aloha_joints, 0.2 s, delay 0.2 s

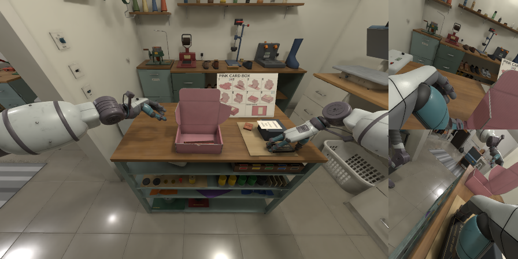R joints 94 72 -73 86 120 -69 -91, 692 -474 846, 16 0 -99, -2 100 0, 119, tips 22 -16 151, 30 131 153, 5 132 154. L joints 106 62 -85 110 53 -29 98, 806 166 984, 19 -76 -62, -97 -25 0, 48, tips 21 -24 153, 30 -92 154, 6 -92 154. Torso joints 402. Base. Head 0 40. Camera 232 0 1362, 77 0 -64, 0 -100 0
[1.852, 1.090, -1.484, 1.919, 0.924, -0.506, 1.712, 0.40, 0.021, -0.024, 0.153, 0.030, -0.092, 0.154, 0.006, -0.092, 0.154, 1.639, 1.256, -1.266, 1.501, 2.090, -1.202, -1.582, 1.00, 0.022, -0.016, 0.151, 0.030, 0.131, 0.153, 0.005, 0.132, 0.154, 0.402, 0.000, 0.000, 0.000, 0.000, 0.699]

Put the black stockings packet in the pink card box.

[1.852, 1.090, -1.484, 1.919, 0.924, -0.506, 1.712, 0.40, 0.021, -0.023, 0.153, 0.030, -0.092, 0.154, 0.006, -0.092, 0.154, 1.639, 1.256, -1.266, 1.500, 2.089, -1.202, -1.581, 0.94, 0.022, -0.010, 0.153, 0.030, 0.123, 0.154, 0.005, 0.125, 0.155, 0.402, 0.000, 0.000, 0.000, 0.000, 0.699]
